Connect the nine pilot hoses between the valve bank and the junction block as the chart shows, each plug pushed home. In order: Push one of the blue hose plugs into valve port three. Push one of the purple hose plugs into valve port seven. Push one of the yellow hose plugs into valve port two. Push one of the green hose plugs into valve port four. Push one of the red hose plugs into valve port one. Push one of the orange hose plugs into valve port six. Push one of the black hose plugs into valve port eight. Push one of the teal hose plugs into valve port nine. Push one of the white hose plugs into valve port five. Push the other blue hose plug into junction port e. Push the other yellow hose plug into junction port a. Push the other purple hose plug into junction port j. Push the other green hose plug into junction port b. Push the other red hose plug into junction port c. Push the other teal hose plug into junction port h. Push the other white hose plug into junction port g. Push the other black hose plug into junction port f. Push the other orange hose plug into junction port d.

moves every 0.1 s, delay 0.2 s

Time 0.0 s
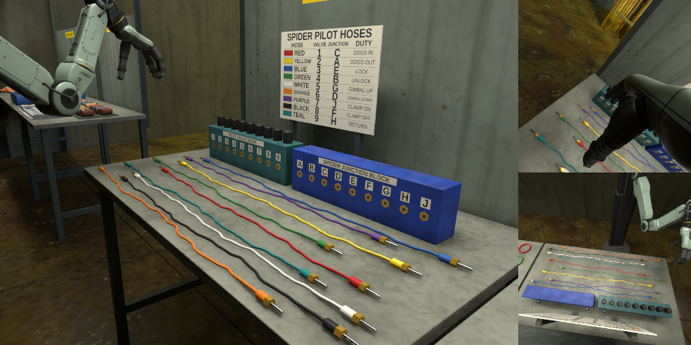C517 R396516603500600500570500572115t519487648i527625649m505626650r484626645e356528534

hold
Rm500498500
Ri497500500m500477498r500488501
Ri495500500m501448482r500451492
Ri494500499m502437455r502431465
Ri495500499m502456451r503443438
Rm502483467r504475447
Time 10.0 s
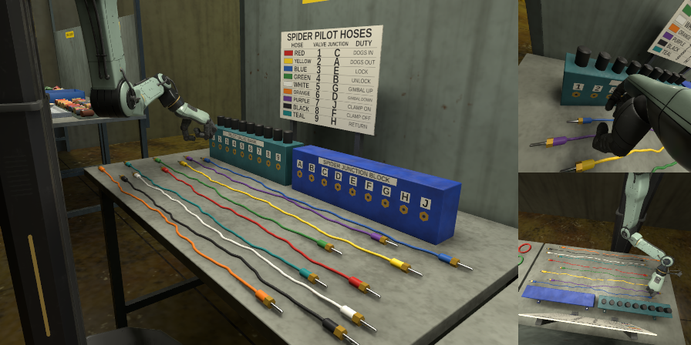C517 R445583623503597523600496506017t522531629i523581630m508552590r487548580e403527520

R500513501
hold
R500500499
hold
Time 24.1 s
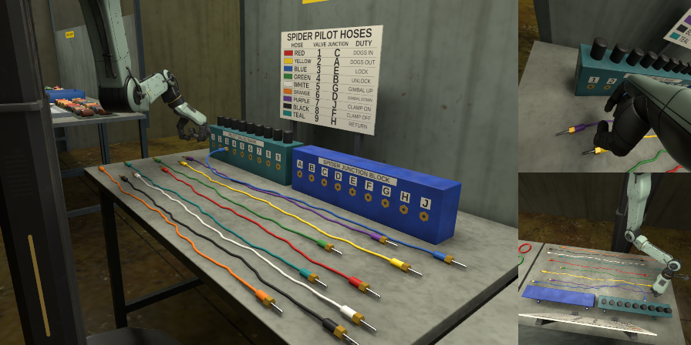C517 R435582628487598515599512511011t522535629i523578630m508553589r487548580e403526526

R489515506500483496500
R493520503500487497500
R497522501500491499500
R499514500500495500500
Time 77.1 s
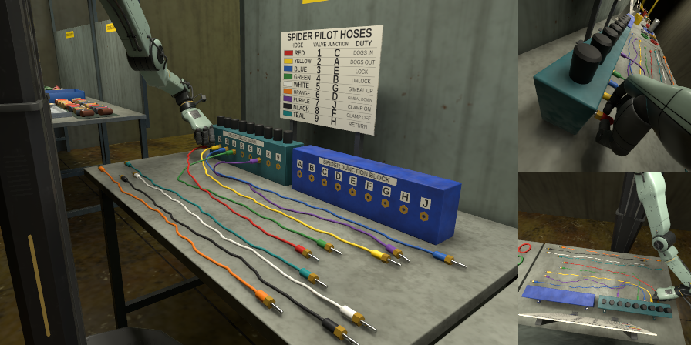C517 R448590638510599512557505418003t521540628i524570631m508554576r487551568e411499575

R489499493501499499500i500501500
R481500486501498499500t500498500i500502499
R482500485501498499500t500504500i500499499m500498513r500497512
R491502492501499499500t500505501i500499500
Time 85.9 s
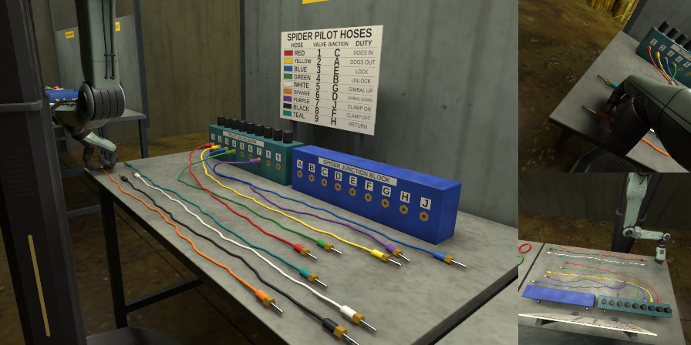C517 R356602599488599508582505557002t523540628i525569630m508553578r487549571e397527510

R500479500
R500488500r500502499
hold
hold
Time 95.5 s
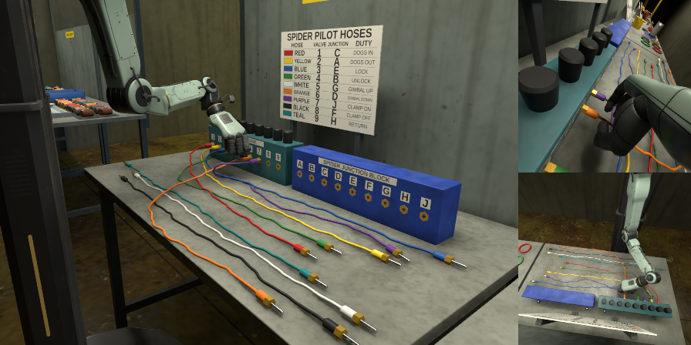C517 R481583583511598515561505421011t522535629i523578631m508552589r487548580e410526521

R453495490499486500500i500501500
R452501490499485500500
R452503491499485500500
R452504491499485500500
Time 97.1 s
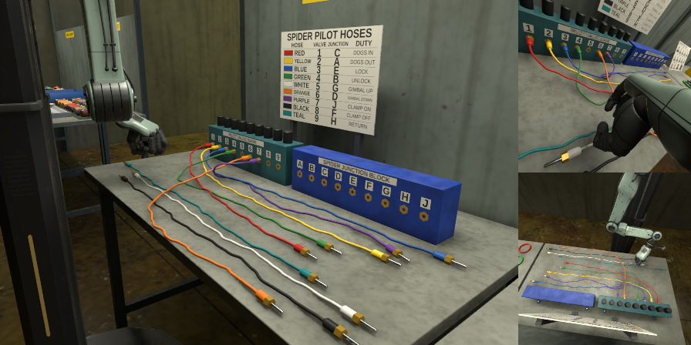C517 R404581569504599515600498492014t522533629i523579630m508552589r487548580e414525484

R460514490499485499500
R469519491499487499500
R484523495499491500500
R494518498499495500500
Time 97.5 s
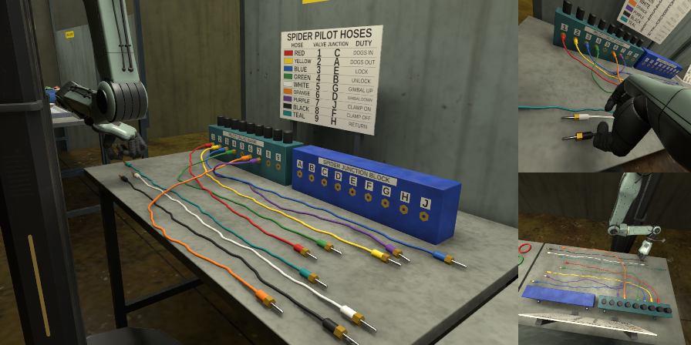C517 R387586566503599516599495513014t522533629i523579630m508552589r487548580e418525490

R499508499
R500501500499499501500
R500500500
hold
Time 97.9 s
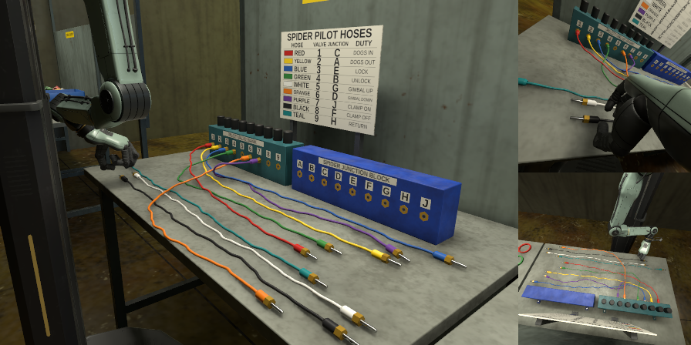C517 R384591565503599515598494519014t522533629i523579630m508552589r487548580e418525491

R501504502
R502510507500501500500
R503516509
R503520508501501500500
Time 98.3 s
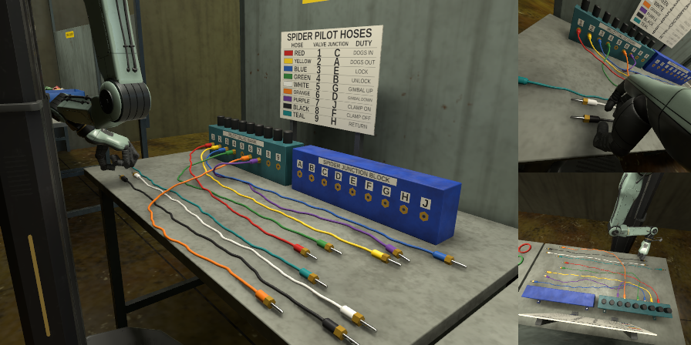C517 R384593566502599514598495519014t522533629i523579630m508552589r487548580e417525491

R502519505
R501515501t500501500
R500509500500500500500t500504500i500496500
R500504500t500505500i500495500
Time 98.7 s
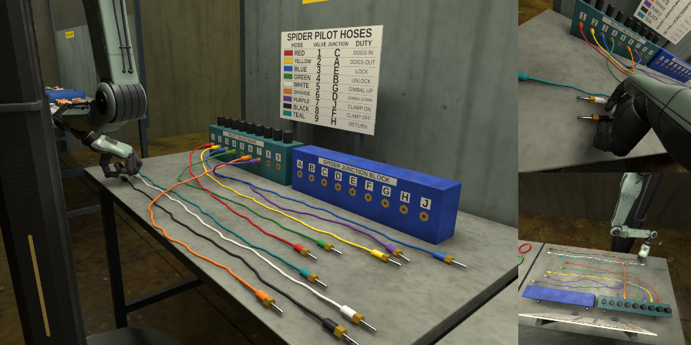C517 R386602568503599515598495518013t522533629i523579630m508552589r487548580e415526492

Ri500495500
R500500500500501500500i500495500
Rt500497500i500499500
Rt501500498i501497498m500500499r500500499
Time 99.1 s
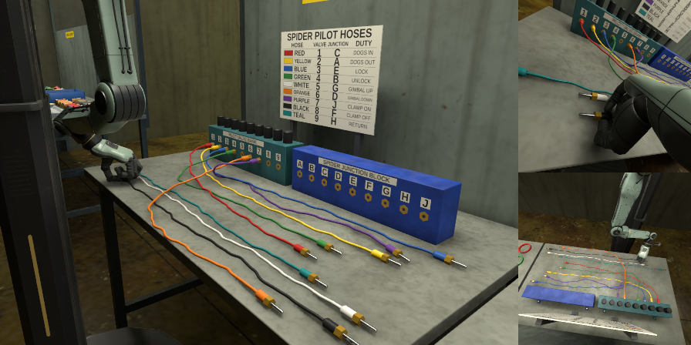C517 R386603568503599515598495517007t522538629i524574631m508552589r487548580e414526493

Rt501501498m500500497r500500497
Rt500503499i500496499m500500496r500500496
Rm500500496
Rt500504499i500497499m500500497r500501497
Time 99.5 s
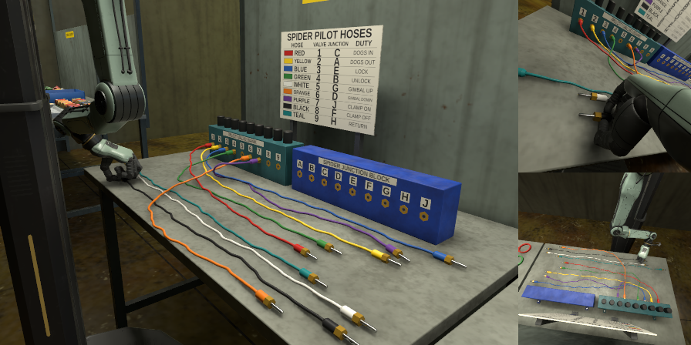C517 R386603568503599515598495517006t523537628i524572629m508552587r487548578e414526493

Rt501505499i501496499m500500497r500501497
Rt501506498i501495498m500500497r500501497
Ri501494497m500500497r500501497
R500500500t500506498i501493497r500501499
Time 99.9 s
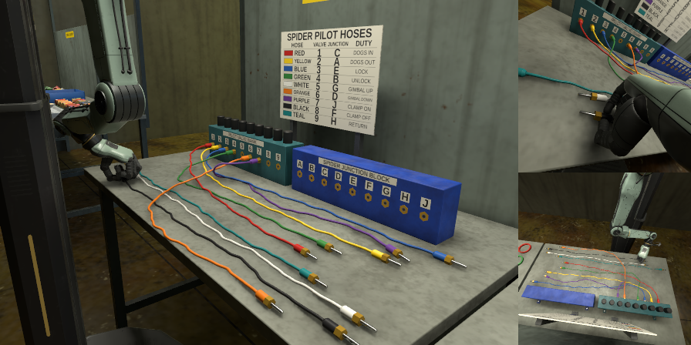C517 R386603568503599515598495517004t523538628i524571630m508553583r487549574e414526493

Rt500507498
Ri501492496m500500501
Rt501508497i502491496
Rt501509496
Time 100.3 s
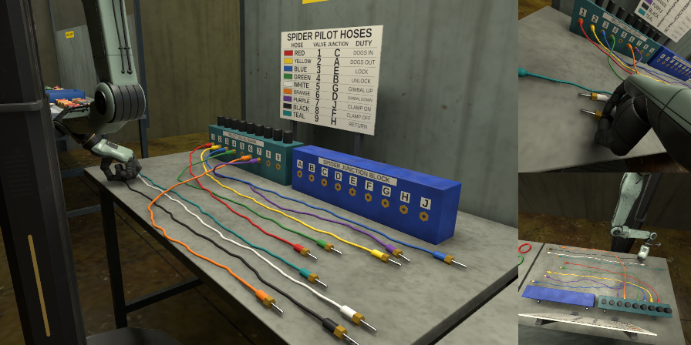C517 R386602568503599515598495517003t523539628i524571630m508553581r487550572e414526493

Ri502490495
Rt501510496i502489495m500500499
R500500500
Rt501512495i502488494r500500499
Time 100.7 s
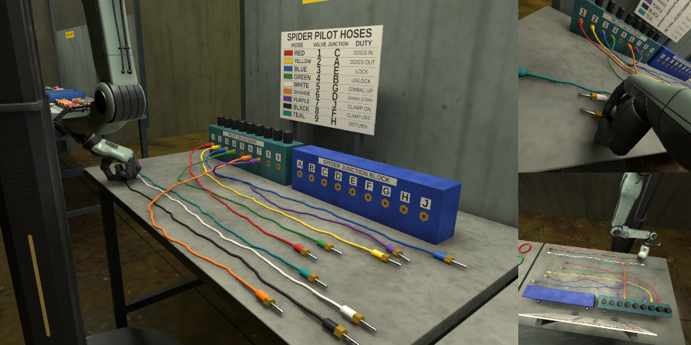C517 R386603568503599515598495517003t523539628i525571630m508553582r487550572e414526493

R500499500m500501499r500500498
R500498500i502487493m500501498
R500495500m500501497r500501498
R500491500t500511495i501488493m500500497r500501498
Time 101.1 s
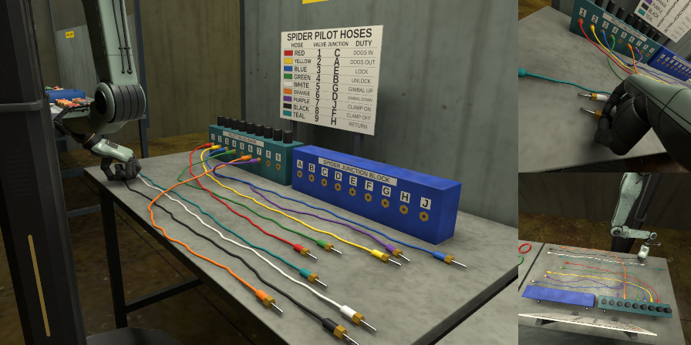C517 R386602568503599515598495517003t523540628i525570631m508553580r487550570e414526493

R500485500i501489493r500501498
R500479500500499500500t500510496i501489494m500500498
R500482500i502490494
R500492500
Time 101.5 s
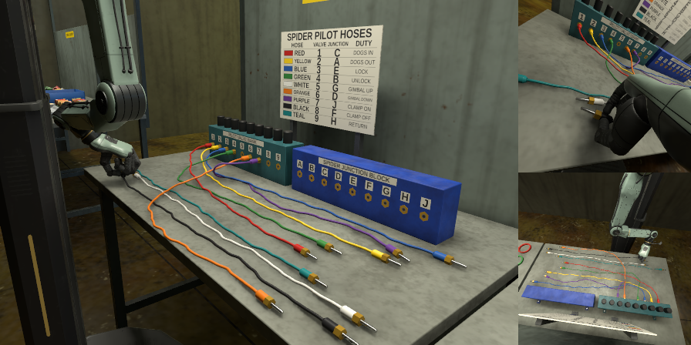C517 R386596568502599515598495518003t523540629i524570631m508554576r487552568e416526491

Rt500509496
hold
hold
R502486501500503501500t501509496
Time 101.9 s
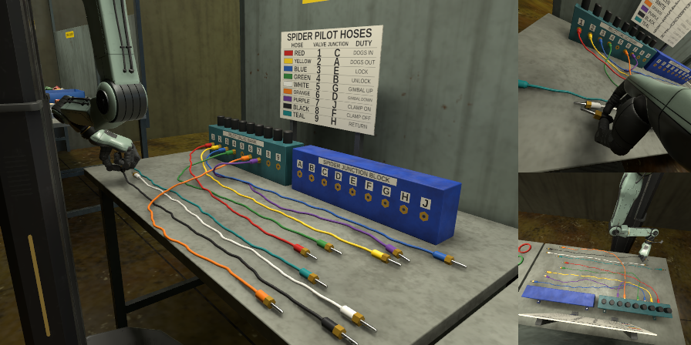C517 R386594568503599515598495518003t522540629i524570631m508554576r487552568e416526491

R508474501500507502500r500500499
R521476500498512503500
R534484499496515504500
R539490497497515504500
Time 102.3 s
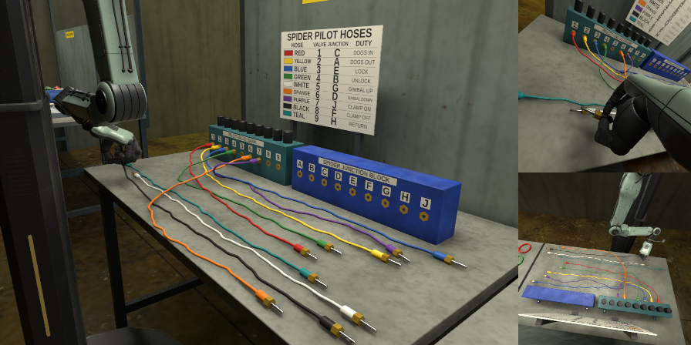C517 R392585568500599513600499505003t523540629i524570631m508554576r487552567e415525489

R539495494497514503500
R538498494497513503500
R536499495498513503500
R535500495498513503500
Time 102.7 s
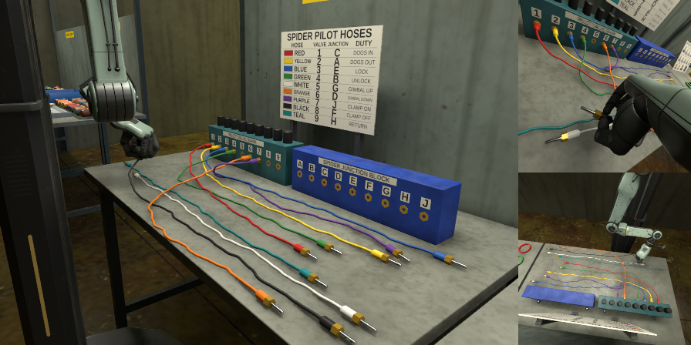C517 R406583566496600509599505487003t523540629i524570631m508554576r487552567e411524482

R535500495498512503500
R535499495499512502500
R535499494500512502500
R535499494500512503500
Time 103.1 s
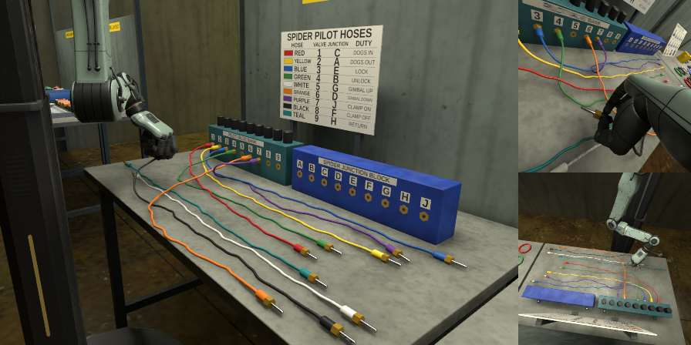C517 R421582564491599507594511468003t523540629i524570631m508554576r487552567e403524480

R535499495500512503500
R535499495500512502500
R537499494500513502500
R539500494501513502500
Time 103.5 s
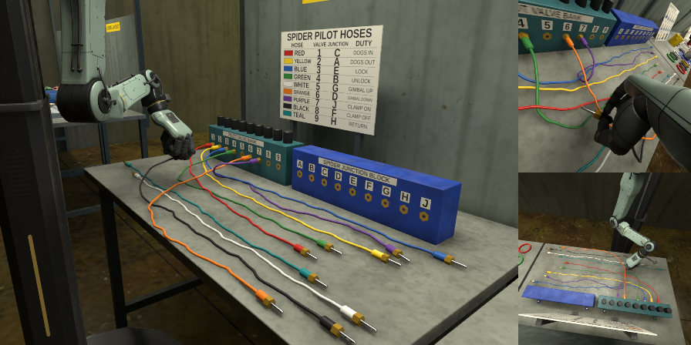C517 R439582561486598510585517450003t523540629i524570631m508554576r487552567e396525483

R539500495502513502500
R541499494502513502500
R544498492503514502500
R548499491504515501500
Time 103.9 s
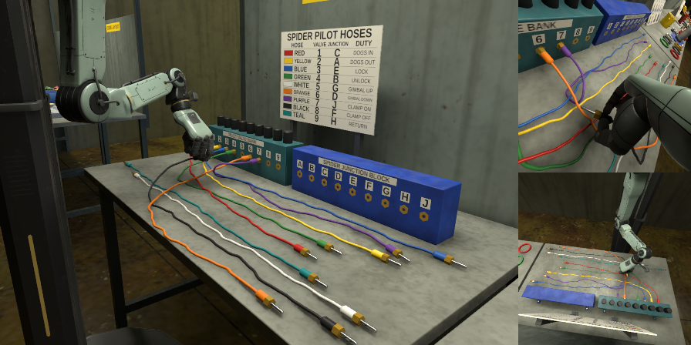C517 R454581559484597516574523437003t523540629i524570631m508554576r487552567e394527493

R550499492505516500500
R551502492506516499500
R550509493506517499500
R541515496504515500500
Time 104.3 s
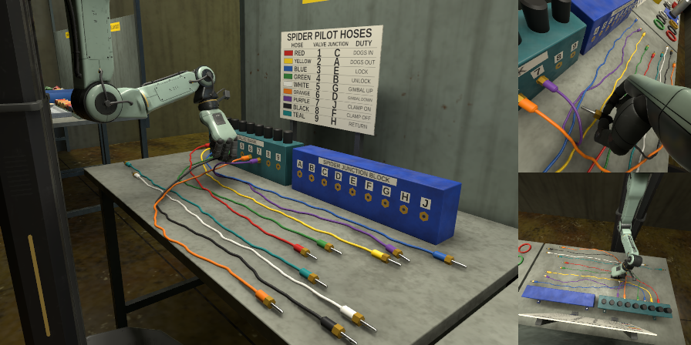C517 R475581556487595528557530424003t523540629i524570631m508554576r487552567e399528503

R526519501502511500500
R513517504500507500500t499508496
hold
R500501500
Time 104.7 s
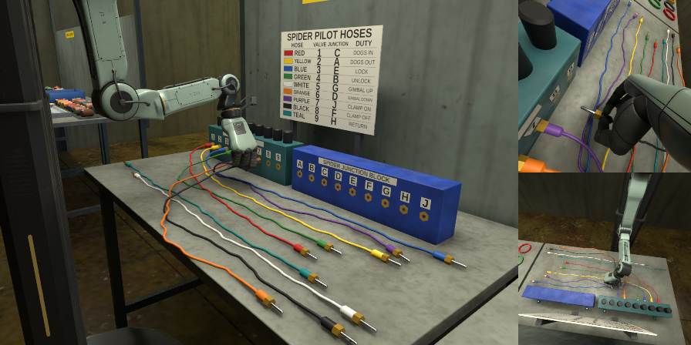C517 R488588556491594534543534416003t523540629i524570631m508554576r487552567e407527509

hold
R500500500
R503501502501500499500
R507502505501499498500
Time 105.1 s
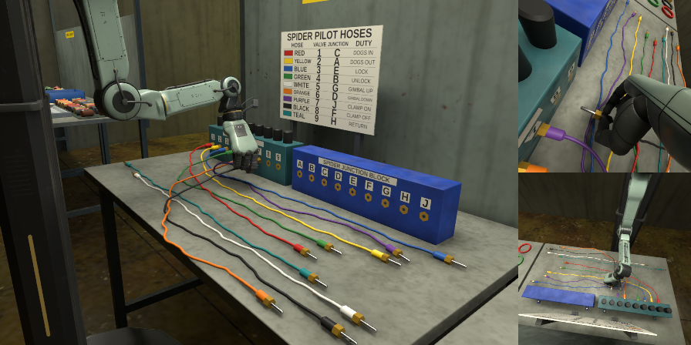C517 R488589555491594533542534416003t523540629i524570631m508554576r487552567e407527510

R511502508502498497500
R513502510502497497500
R513502510501498498500
R511500509501499498500
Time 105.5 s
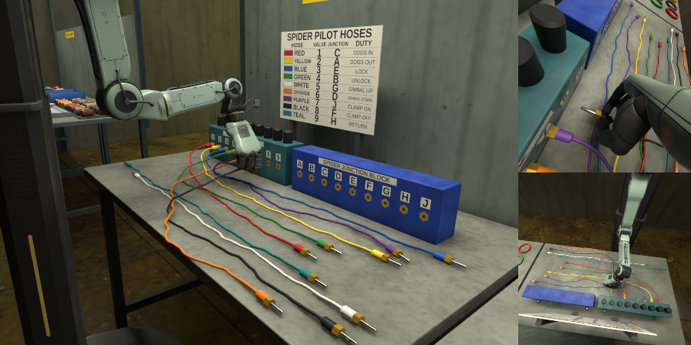C517 R493590559494593535546534418003t523540629i524570631m508554576r487552567e409527511

R509500507
R508499506
R507499504
R506500504
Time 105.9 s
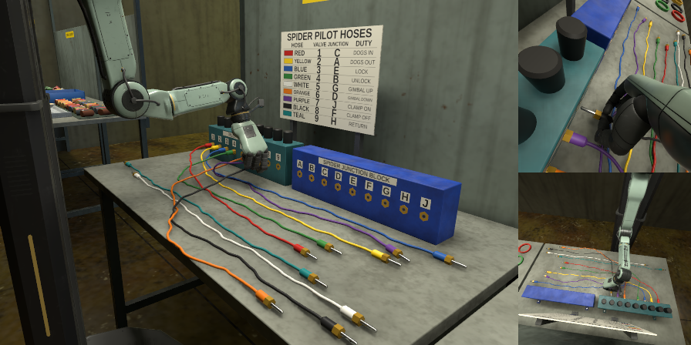C517 R497590562495593536547534419003t523540629i524570631m508554576r487552567e412527513

R504500503
hold
hold
R503500502
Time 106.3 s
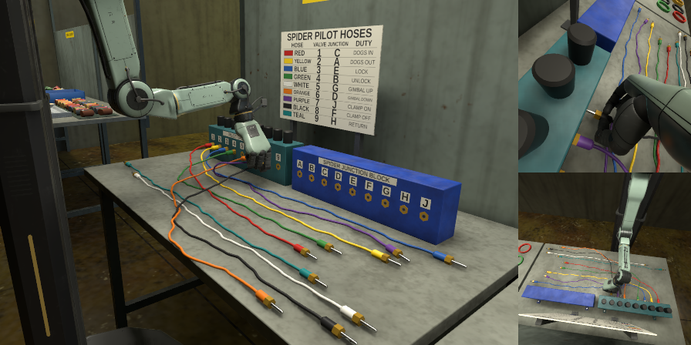C517 R499590563495593536547534419003t523540629i524570631m508554576r487552567e414526515

R506500505t499507497
R508499506i502491495
R509499506t501505498i501493496
R505500504t502502500i500498499
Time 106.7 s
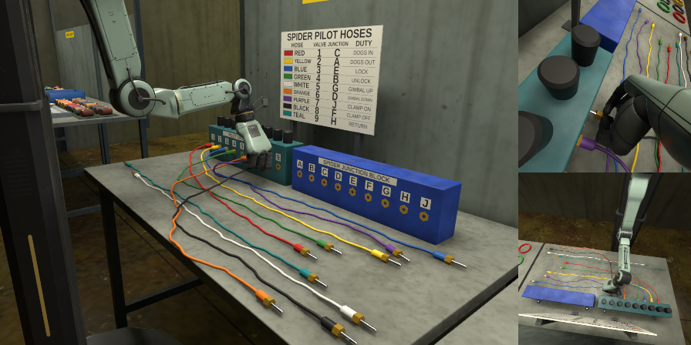C517 R500590564495593536547534419003t520540628i524570631m508554576r487552567e416526516

R501500502t502500500i500501500
R499499500t502499500
R497499498i500501500
R487499490501495499500t501498500i500501500
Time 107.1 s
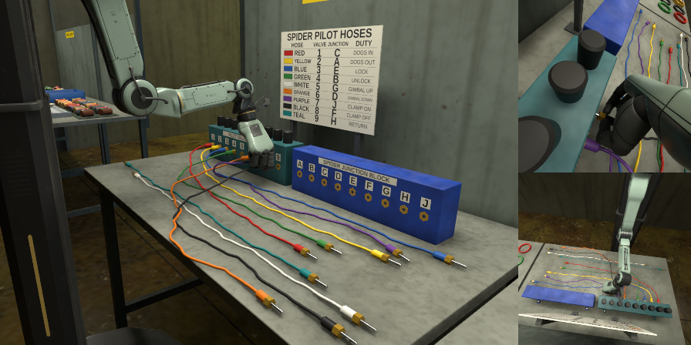C517 R501590565495593536547534419004t521539628i524571631m508554576r487552567e416526516

R478499483502491497500t501503500i500499500m500499514r500497513
R483500487502493498500t501505501i500499500
R494502496
Rt500504500
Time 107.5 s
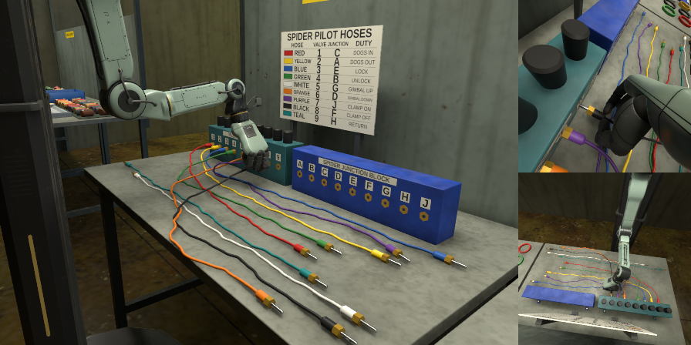C517 R495589560494593537555534424001t522541629i524571631m508552587r487548577e408527510

Rt500504500
R501500502
R499499501t500504500
Rt500504500
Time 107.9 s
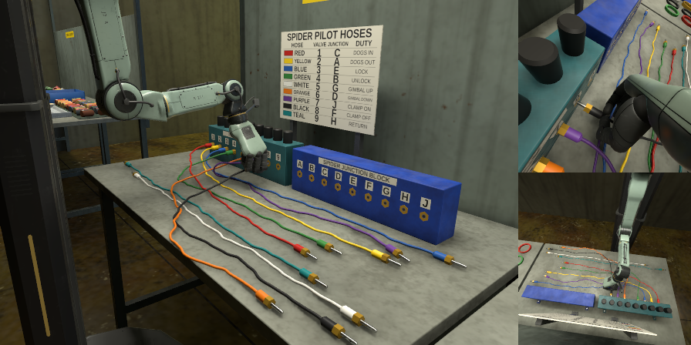C517 R495590561494592538555534424000t522546629i524571631m508553589r487549580e408527510

Rt500504500
Rt500504500
Rt500504499
Rt500505499
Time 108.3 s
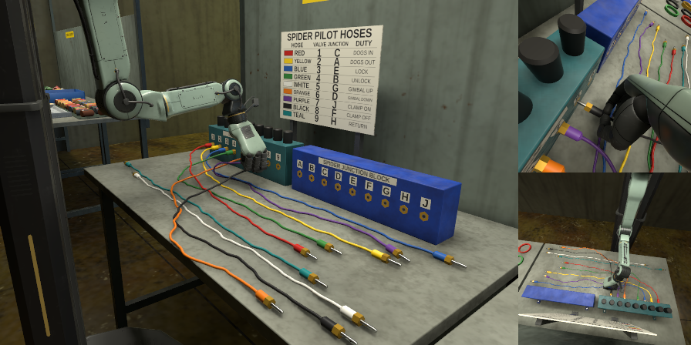C517 R495590561494592538555534424000t522549629i524571631m508553589r487549580e408527510

R500499501t501504497i501496498r500500499
R502499503t502510493i502489494m500500497r500500497
R505500506t503517488i503482490m500499496r500500496
R509499508t503518488i504482490m500500496r500500496
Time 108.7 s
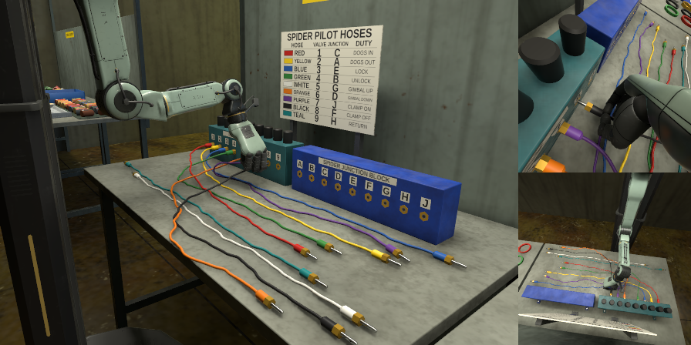C517 R495590561494593537555534424000t522551629i524570630m508553589r487549579e408527510

R512499509m500500496r500500497
R514499511m500500496r500500497
R515500512m500500496r500500497
R517500514m500500496r500501497
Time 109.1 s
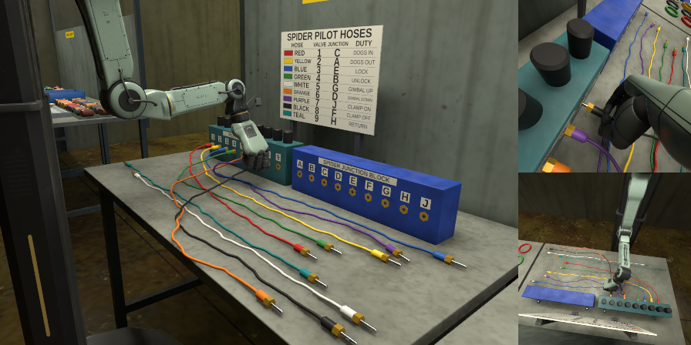C517 R497590563494593537555534424000t521551629i524570630m508552583r487549574e411527513

R514500511m500500496r500501497
Rm500500497r500501497
Rm500501497r500501497
hold
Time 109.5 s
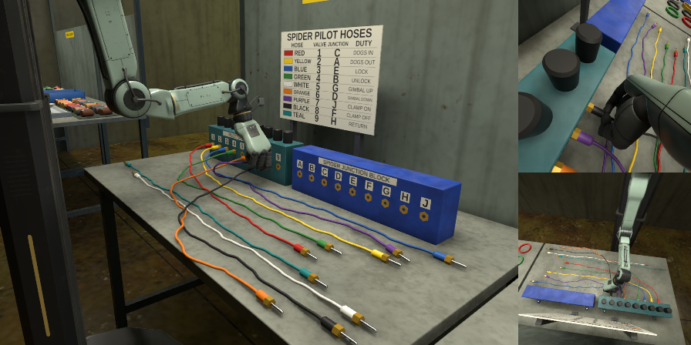C517 R499590564494593537554534423000t521551628i524570630m508552578r487550570e413526514

R510500508m500501499r500501499
R505500504t503510493i503488493m500500503r500500502
R500500501t501495500i500499498m500498508r500499506
R499500500t501485500i499507500m500499508r500500508
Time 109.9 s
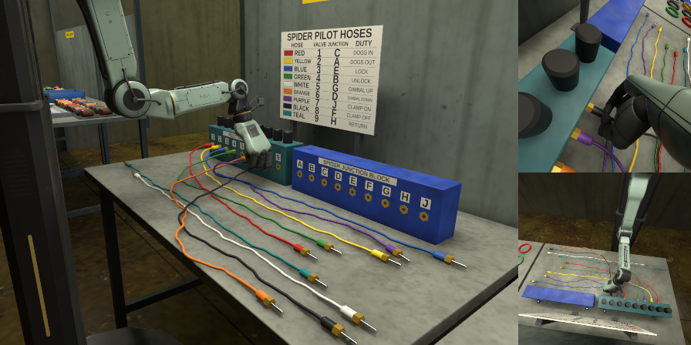C517 R498589564494593538555534424000t522550628i525570630m508553578r487551569e412527514

Rt500484501i498509501m500500507r500499507
R499498499t500488501i498509501m500501506r500499506
R498496499t500496500i500503500
R498492499r500499502
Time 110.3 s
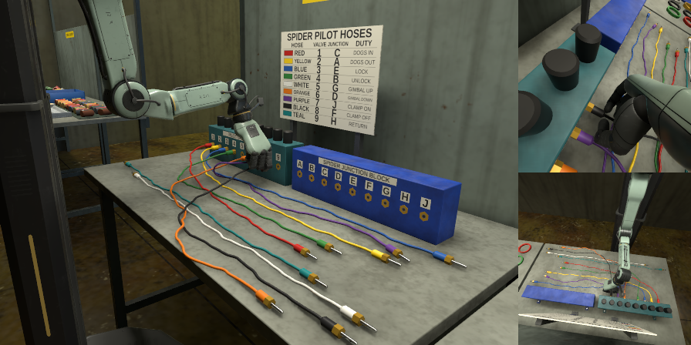C517 R498589564494592538555534424011t522535629i523578631m508552587r487549578e412527513

R498487499500499500500t500501500i500499500
R493481498500497499500i500499500
R486477499499493499500
R472481507499488498500
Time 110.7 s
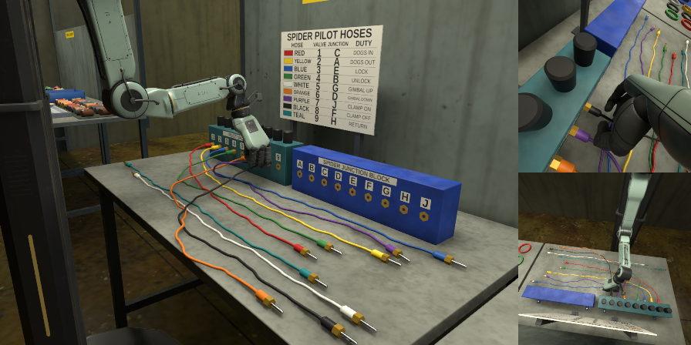C517 R496582564494593537558534426011t522535629i523578630m508553589r487548580e410527512

R458489515498484498500
R452496519498483498500
R451501520498483498500
R450503520498482498500
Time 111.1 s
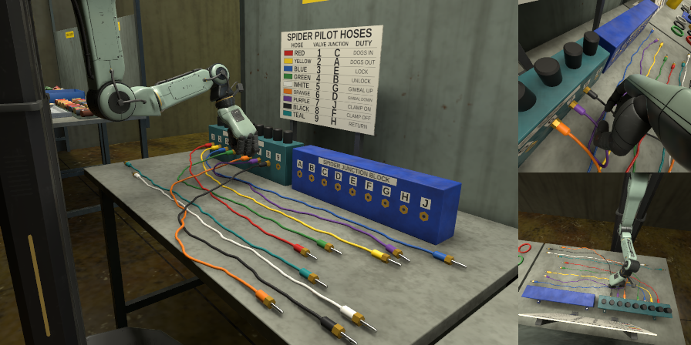C517 R478578570489594532575529440011t522535629i523578630m508553589r487548580e401528505

R450502520499482498500
R451502520499482498500
R451503521499482499500
R450503521500482499500
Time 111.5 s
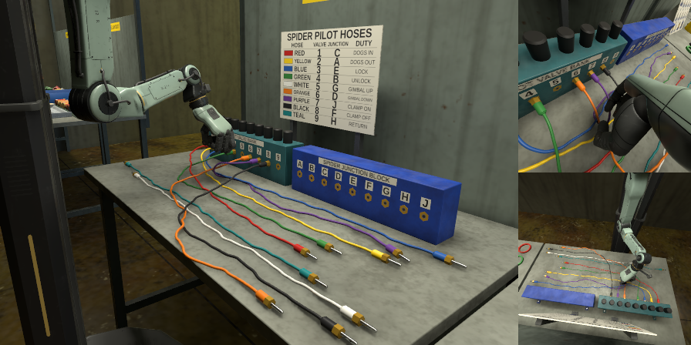C517 R459578577487596526588524458011t522535629i523578630m508553589r487548580e396527497

R449504520500482498500
R450503520500481498500
R450503520500481498500
R450503521500482498500
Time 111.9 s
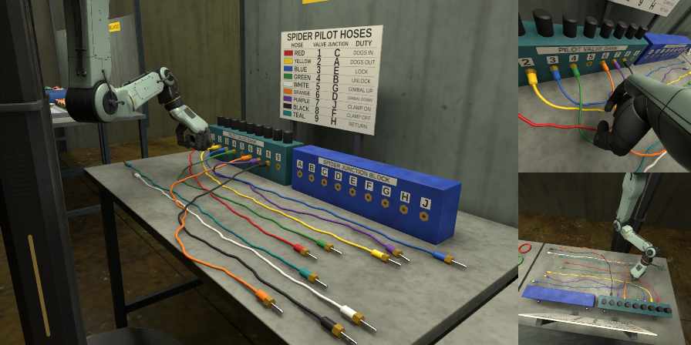C517 R435580588485597520597518487011t522535629i523578630m508553589r487548580e398527492

R450504522500482498500
R450503521500482498500
R449503519500482498500
R449503519500481499500
